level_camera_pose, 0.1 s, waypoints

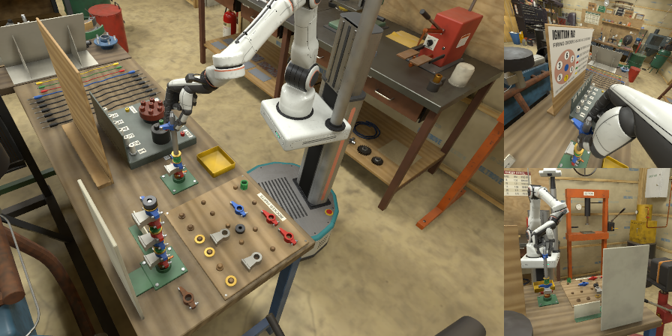R -209 707 905, -29 92 -26, -68 -1 73, 12, tips 21 42 177, 22 88 178, 10 63 89, -14 60 79, -31 59 72. Base. Camera 983, 5 71 71, 100 -8 0
R448677476471592474432499573012t500500500i500500500m500500500r500500500l500500500 B500500500

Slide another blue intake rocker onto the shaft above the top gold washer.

R448684476465592484457500590000t501512497i502487497l501500500 B500499500
